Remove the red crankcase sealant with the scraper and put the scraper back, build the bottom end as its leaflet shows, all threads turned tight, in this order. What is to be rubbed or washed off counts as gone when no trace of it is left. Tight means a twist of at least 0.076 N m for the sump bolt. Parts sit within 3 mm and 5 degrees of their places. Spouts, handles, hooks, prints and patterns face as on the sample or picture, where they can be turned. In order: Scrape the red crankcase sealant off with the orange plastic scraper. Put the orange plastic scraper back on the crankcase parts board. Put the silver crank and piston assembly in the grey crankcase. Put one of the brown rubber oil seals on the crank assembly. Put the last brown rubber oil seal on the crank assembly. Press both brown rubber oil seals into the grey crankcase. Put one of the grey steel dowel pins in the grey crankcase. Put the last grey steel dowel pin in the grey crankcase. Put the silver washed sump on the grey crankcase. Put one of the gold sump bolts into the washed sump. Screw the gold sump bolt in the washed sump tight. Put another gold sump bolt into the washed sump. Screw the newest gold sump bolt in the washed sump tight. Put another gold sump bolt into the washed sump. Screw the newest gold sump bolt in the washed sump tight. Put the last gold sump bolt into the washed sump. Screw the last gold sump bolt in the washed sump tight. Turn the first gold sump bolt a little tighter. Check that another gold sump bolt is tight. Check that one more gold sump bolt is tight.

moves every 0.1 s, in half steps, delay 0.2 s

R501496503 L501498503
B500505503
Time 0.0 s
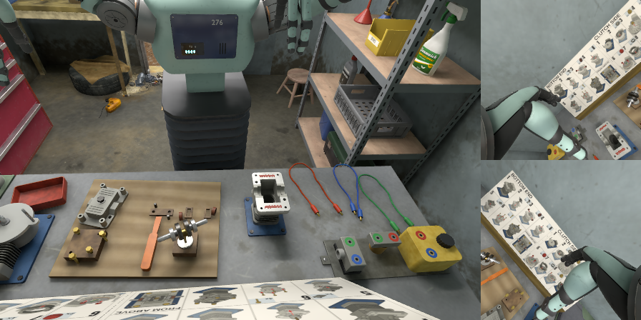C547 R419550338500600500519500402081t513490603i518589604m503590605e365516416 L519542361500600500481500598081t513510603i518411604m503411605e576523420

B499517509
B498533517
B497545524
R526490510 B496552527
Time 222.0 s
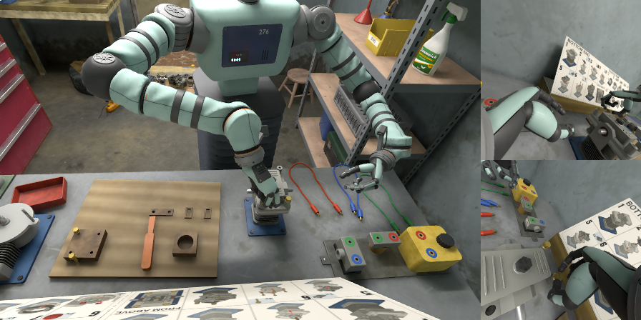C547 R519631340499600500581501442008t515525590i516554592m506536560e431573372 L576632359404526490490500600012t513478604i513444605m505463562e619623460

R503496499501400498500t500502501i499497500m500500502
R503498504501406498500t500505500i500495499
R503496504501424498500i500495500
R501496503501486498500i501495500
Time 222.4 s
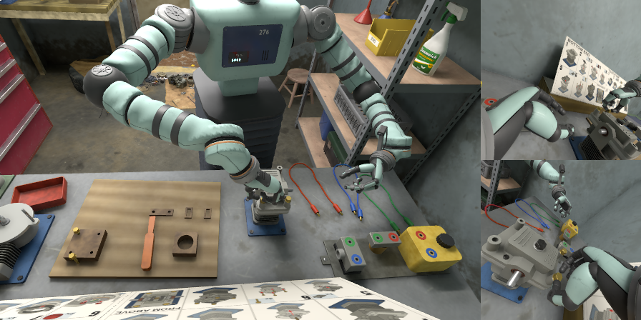C547 R520631339499600500599501512005t515526591i515552592m506536562e435582371 L576632359404526490490500600012t513478604i513444605m505463562e619624460

R498496503500550500500t500497500i501495500
R495496504497586501500i500499500
R495498502497602501500t500502498i500497497m500500499
R495498502500604500500t501507497i501493495m500500497
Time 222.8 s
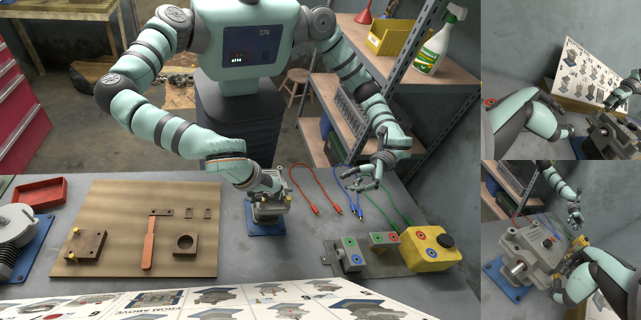C547 R520631339499600500600501490004t515526591i516549593m506536563e432579372 L576632359404526490490500600012t513478604i513444605m505463562e619624460

R496498503501602498500t501509496i502490494
R498498503498606499500m500500497
R497496505498614499500t501508497i502489495m500500497
R497496505498618499500
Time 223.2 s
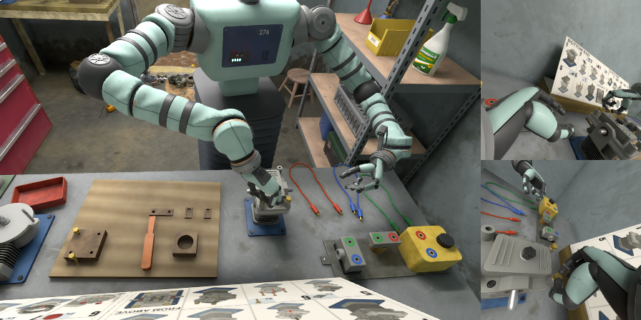C547 R519631339499600501563501422002t515528589i515549592m506536560e433572371 L576632359404526490490500600012t513478604i513444605m505463562e619624460

R500498504497618501500i502489494m500500497
R500498504496608503500t500504498i501495497m500500499
R500498504499596502500t500500499i500501500m500500501
R501496503499568502500t500499500m500500502
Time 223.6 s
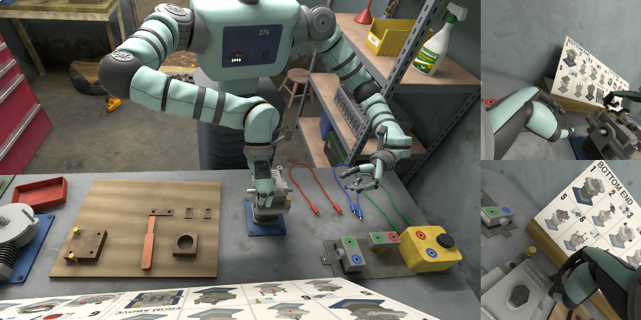C547 R519631340501600501491501400001t515528589i515549592m506536557e450568369 L576632359404526490490500600012t513478604i513444605m505463562e619624460

R499496502497530501500t500498500i500502500
Rt500497501i500502500
Rt500497500i500503499
Rt500499500i500504499m500500501
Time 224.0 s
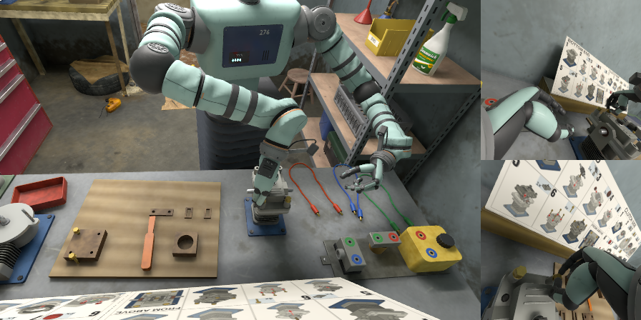C547 R519631340500600500453500412004t515527589i515551592m506536558e459565370 L576632359404526490490500600012t513478604i513444605m505463562e619624460

Rt500499501m500500502
R499498502500496500500m500500503
R499498502502466501500
R497498501502432501500m500500502
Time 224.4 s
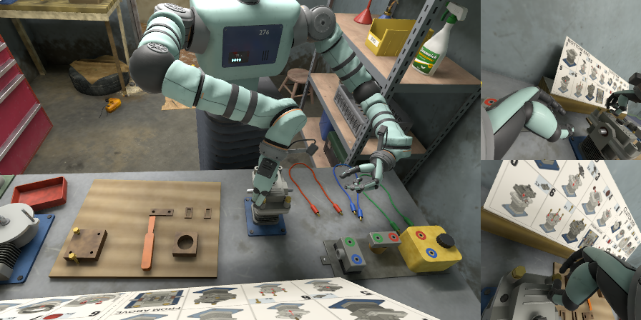C547 R519631340500600500454500411008t515525590i515555591m506536560e458565370 L576632359404526490490500600012t513478604i513444605m505463562e619624460

R496498500500406500500t499499500i499499500
R496498500499392497500e409530506
R498496499501386498500
R500496500501384498500
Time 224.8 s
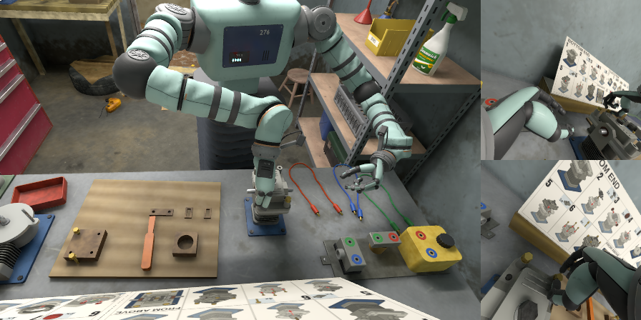C547 R519631340499600501507501400008t515525590i515555591m506536562e442571370 L576632359404526490490500600012t513478604i513444605m505463562e619623460

R502496501499386497500
R501496498499390497500
R501496498501394498500
R501496498502396497500
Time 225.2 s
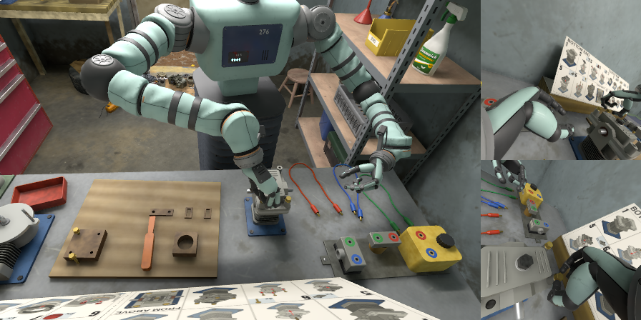C547 R519631340498600500586501449008t514524590i515554591m506536562e430574372 L576632359404526490490500600012t513478604i513444605m505463562e619623460

R502496501502400497500
R503496504499410497500
R502496505499436497500t500504500i500495500
hold
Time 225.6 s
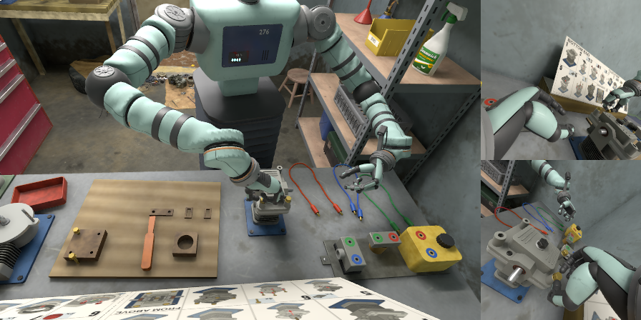C547 R520631339499600500599501512008t514524590i515554591m506536562e436582371 L576632359404526490490500600012t513478604i513444605m505463562e619623460

R500496504500494500500
Rt500503500i500495500
R499498502t500497500i500495500
Rt500498500i500499500
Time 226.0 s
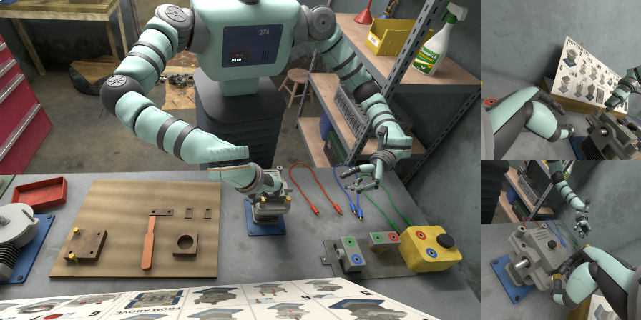C547 R520631340500600500595500533003t514527590i515549592m506536562e439583371 L576632359404526490490500600012t513478604i513444605m505463562e619623460

Rt502507496i502492495m500500499
Rt502517491i503486489m500500497
Rt503521488i504482486
Rm500500497
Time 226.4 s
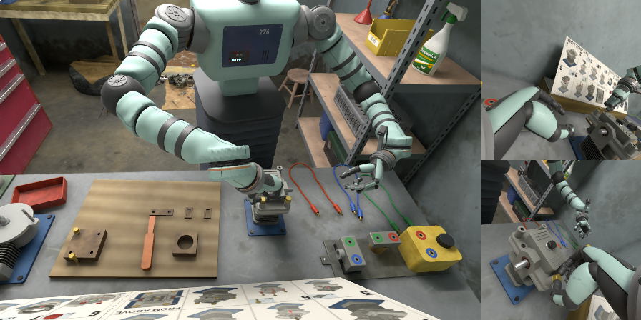C547 R520631339500600500595500532002t515527590i516547591m506536562e439583371 L576632359404526490490500600012t513478604i513444605m505463562e619623460

Rt503522487i504480485m500500497
hold
Rm500500497
hold
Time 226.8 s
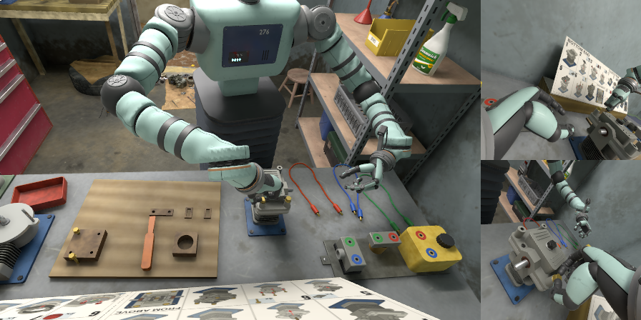C547 R520631340500600500595500532002t514528590i516548592m506536557e439583371 L576632359404526490490500600012t513478604i513444605m505463562e619623460

R497498501500506500500
R497498501500512500500m500500498
R497500501500532500500
R496500500500558500500
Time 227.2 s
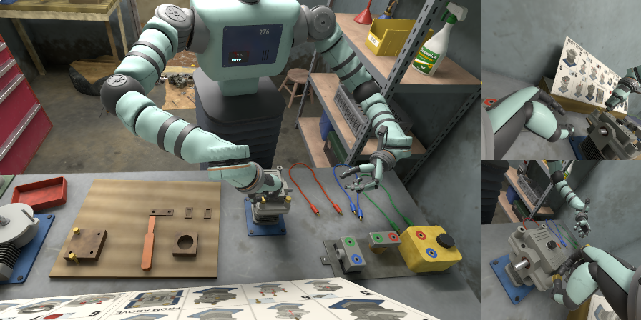C547 R520631340500600500596500528002t514528591i516548592m506536555e438583371 L576632359404526490490500600012t513478604i513444605m505463562e619623460

R496500500500572500500t504522486m500501499
R496500500500574500500
R495500502500574500500
R496500503500576500500
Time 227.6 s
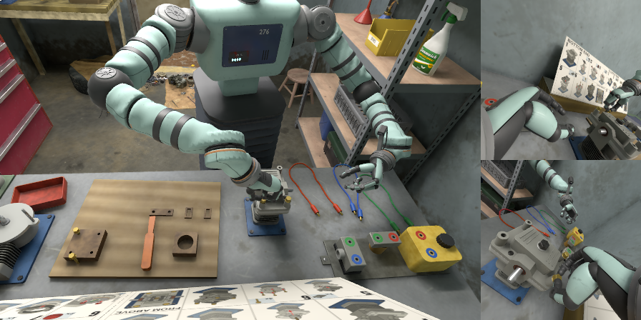C547 R520631339499600500598501480002t514528591i516548592m506537553e431577372 L576632359404526490490500600012t513478604i513444605m505463562e619623460

R496500503500576500500
R495500504498576499500
R495500504498576499500
R495500504500576500500
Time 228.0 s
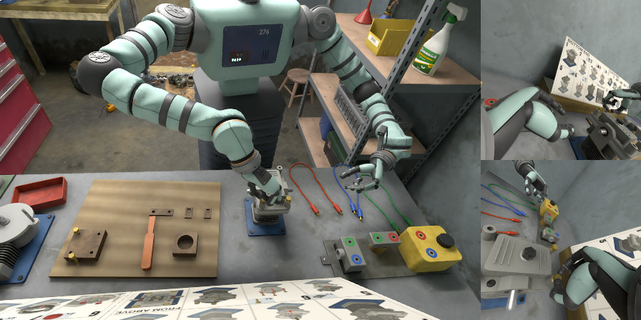C547 R520631339499600500576501435002t513528591i516548592m506537553e432571372 L576632359404526490490500600012t513478604i513444605m505463562e619623460

R495500504500570500500
R495500504498558499500
R495500504500550500500
R495500504500546500500
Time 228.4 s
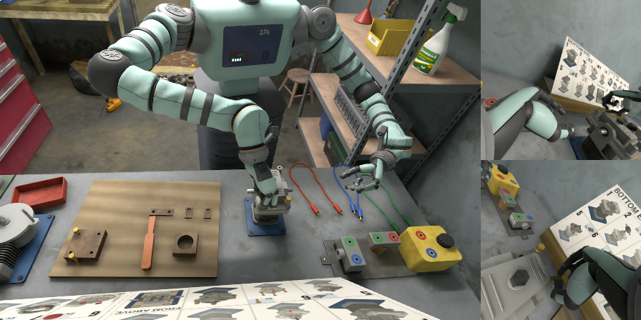C547 R520631339500600500528500404002t512528591i516548592m506537553e440570370 L576632359404526490490500600012t513478604i513444605m505463562e619623460

R495500504500540500500
R495500504500532500500
R494500503500522500500
R494500503500512500500t509521485m500501499
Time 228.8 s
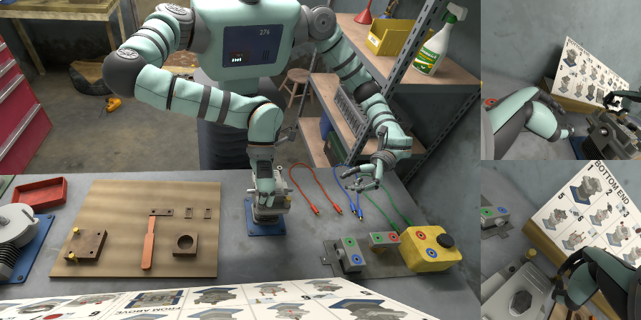C547 R520631339500600500499500400002t510528591i516548593m506537553e447568369 L577632359404526490490500600012t513478604i513444605m505463562e619623460

hold
hold
R496496503500500500500
hold
